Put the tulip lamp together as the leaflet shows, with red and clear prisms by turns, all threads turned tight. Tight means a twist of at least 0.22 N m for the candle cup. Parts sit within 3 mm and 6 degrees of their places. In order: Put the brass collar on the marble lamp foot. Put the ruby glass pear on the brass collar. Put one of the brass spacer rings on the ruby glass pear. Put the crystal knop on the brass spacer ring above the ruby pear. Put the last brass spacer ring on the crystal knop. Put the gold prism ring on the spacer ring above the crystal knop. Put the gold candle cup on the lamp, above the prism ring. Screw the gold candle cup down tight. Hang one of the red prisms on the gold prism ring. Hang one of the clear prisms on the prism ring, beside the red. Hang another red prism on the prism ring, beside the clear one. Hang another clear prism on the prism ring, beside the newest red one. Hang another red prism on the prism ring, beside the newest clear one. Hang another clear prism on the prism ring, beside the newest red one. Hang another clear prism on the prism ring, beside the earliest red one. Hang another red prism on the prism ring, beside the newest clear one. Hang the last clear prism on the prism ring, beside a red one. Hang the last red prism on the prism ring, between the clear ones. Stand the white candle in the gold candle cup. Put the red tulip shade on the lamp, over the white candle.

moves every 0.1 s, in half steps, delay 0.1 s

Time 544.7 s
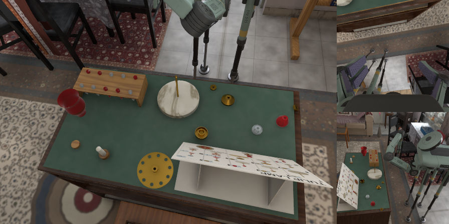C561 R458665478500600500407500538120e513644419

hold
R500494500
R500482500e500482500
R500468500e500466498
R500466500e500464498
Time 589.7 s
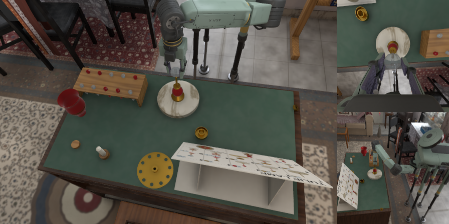C561 R491673388500600499404500530040e572640417

R500510502
R500510500
R500510500
R500510500
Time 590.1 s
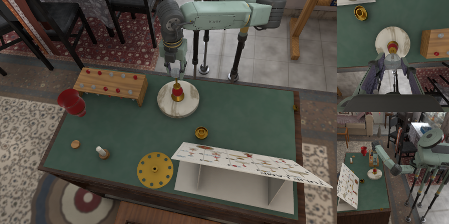C561 R491676388500600500404500530040e573641417

R500510500
R500510500
R500510500
R500510500
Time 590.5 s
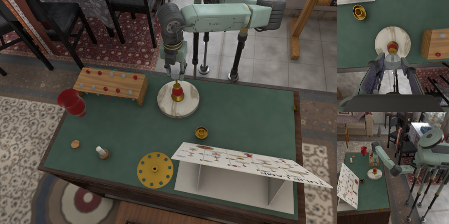C561 R491678388500600499404500530040e573642416

R500508500
hold
hold
hold
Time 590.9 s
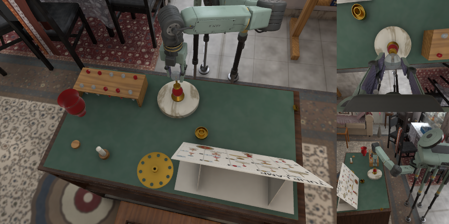C561 R491679388500600499404500530040e573642416

R500514502
R500528502
R500538500
R500540500
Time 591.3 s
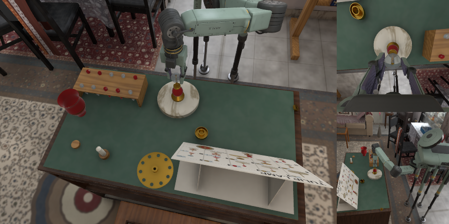C561 R491684388500600499404500529040e574645416

R500536502
R500528502
R500520502
R500512502
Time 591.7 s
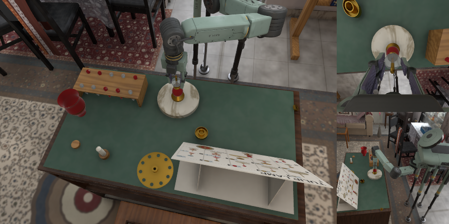C561 R491691388500600499404500530040e575648415

R500506502
hold
hold
R500500500
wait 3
R500498500500500500514
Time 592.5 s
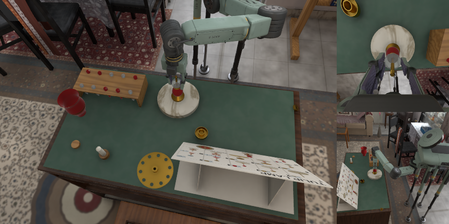C561 R491692388500600499404500530040e575648415

hold
hold
R500500500
hold
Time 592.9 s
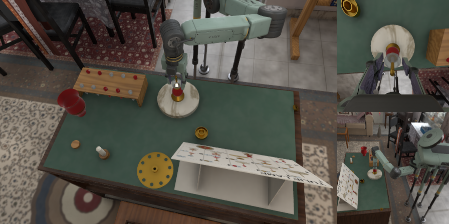C561 R491691388500600499404500530054e575648415

hold
hold
hold
R500480500
R500458500500500500496
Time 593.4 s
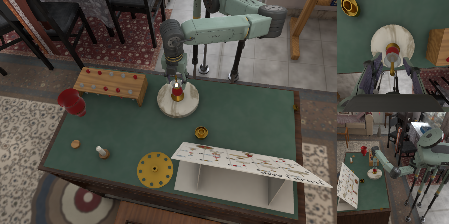C561 R491690388500600500404500530054e575648415

R500432500500498500500
R506416501502494500500
R527422498504488499500
R551440493506480499500
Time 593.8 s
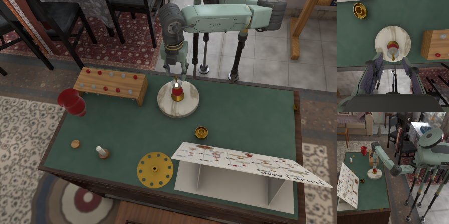C561 R495672388500600502403500523050e574640417

R578470489506474499500
R597498486508470499500
R606518483510468497500
R603526485510468499500e568514534
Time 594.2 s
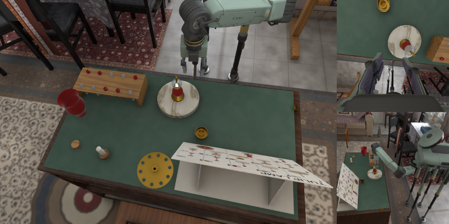C561 R513671385499600507400499503050e587641424

R603530485510466499500
R605532485510464499500
R601532486510464501500
R599532486510464501500
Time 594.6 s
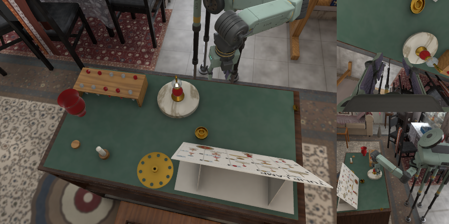C561 R536678382495599514403499476050e601646432

R597532486510464501500e545516539
R597532486510464501500e539492550
R595530485510464503500e534494545
R595528485507464505500e533512535
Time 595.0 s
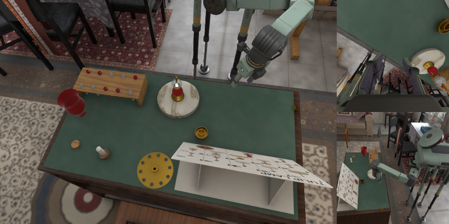C561 R558685379488597519414500450050e610648442

R595532485507464505500e532522531
R597532486507464505500
R599532484507464505500
R601532484507464505500e519520519
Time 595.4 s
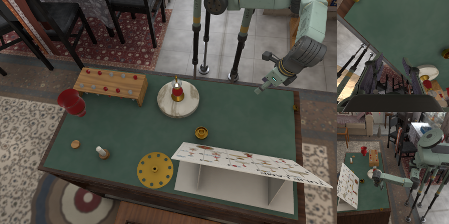C561 R580692375478595521431500427050e617653448

R597532486505466507500e513500520
R601532484505464507500e510502516
R603534485505466507500e507514505
R599538484503468507500e508528501
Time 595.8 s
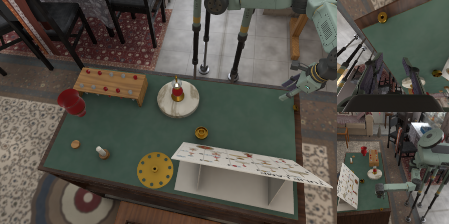C561 R602699372467593518453500412050e619656450

R591542485501470506500
R581546487503472505500
R558550490501478504500
R535550495500484502500
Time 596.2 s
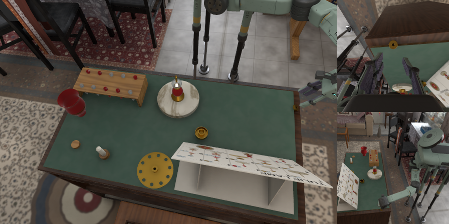C561 R620709369459590512472500404050e620663449

R512540498500488502500
R498526500
R494512501500498500500
R498504500
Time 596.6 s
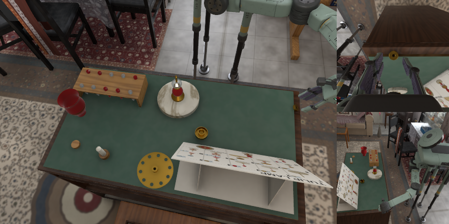C561 R621716369457590510478500402050e621667450

hold
hold
hold
R492512499500500498500
R486526500
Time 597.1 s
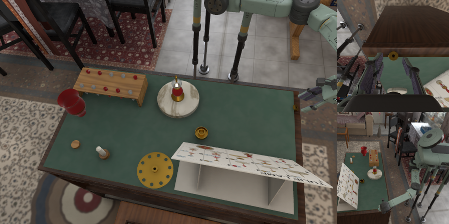C561 R620717369458590509478500402050e622667450

R484532502
R486530502
R490522501
R494514501
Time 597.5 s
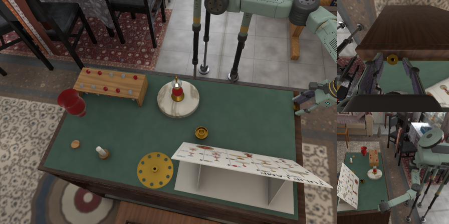C561 R617723369458590510478500402050e623670452

hold
hold
R500502500500500500470
hold
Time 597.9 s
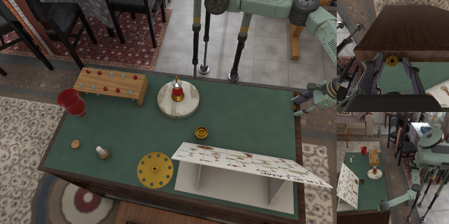C561 R617724370458590509478500402047e623670452

hold
hold
hold
hold
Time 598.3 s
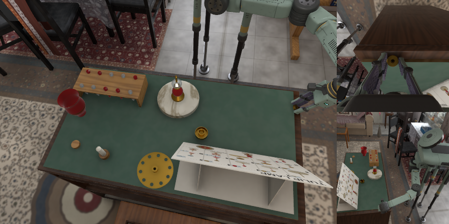C561 R617724369458590509478500402028e623670452

hold
hold
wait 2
R496482501500502498500
R490462503501506496500
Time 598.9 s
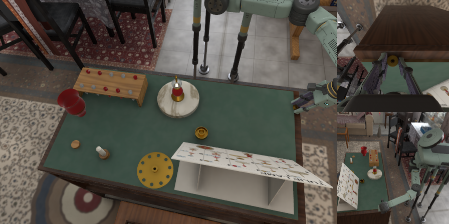C561 R617723370458590509478500402028e623670452

R465446507499512494490
R438440511497520490500
R419446515496526487500e496450514
R407452515494528487500
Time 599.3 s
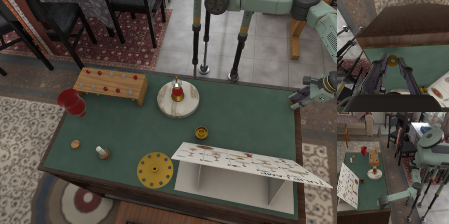C561 R607712371466593512467500406028e622660454

R403458516494528487500
R401460516494530487500
R403464516492532487500
R403464516490534486500
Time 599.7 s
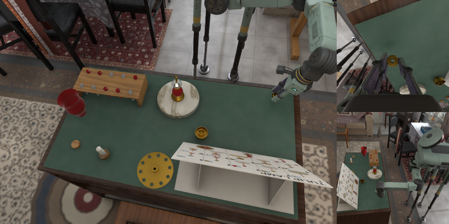C561 R585702375480597513446500416028e619651454

R403464514490532488500
R403464514490532488500e472460482
R403464514488534488500e469460479
R405466515487532490500e474484472
